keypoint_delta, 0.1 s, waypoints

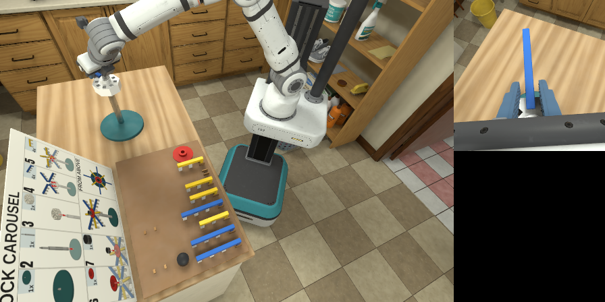R -385 502 674, -50 77 39, 61 0 79, 26. Base. Camera 1605, 7 80 60, 100 -9 0

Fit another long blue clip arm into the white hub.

R495495500496500490491500494 B500500500
